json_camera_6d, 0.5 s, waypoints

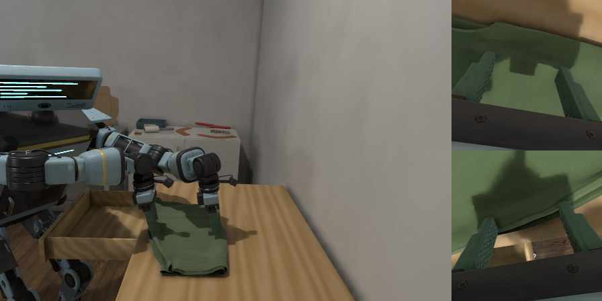R -243 239 1144, 16 95 26, 10 25 -96, 71. L -40 246 1160, 10 96 27, 10 26 -96, 70. Base. Camera 1370, 6 -96 -26
{"right": {"position": [-0.243, 0.239, 1.144], "rotation": [0.983, -0.179, 0.052, 0.096, 0.247, -0.964], "gripper": 0.071}, "left": {"position": [-0.040, 0.246, 1.160], "rotation": [0.990, -0.127, 0.067, 0.098, 0.262, -0.960], "gripper": 0.070}, "base": [0.000, 0.000, 0.000]}

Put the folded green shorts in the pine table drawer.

{"right": {"position": [-0.238, 0.260, 1.151], "rotation": [0.985, -0.166, 0.053, 0.094, 0.249, -0.964], "gripper": 0.068}, "left": {"position": [-0.033, 0.271, 1.163], "rotation": [0.992, -0.098, 0.077, 0.101, 0.265, -0.959], "gripper": 0.070}, "base": [0.000, 0.000, 0.000]}
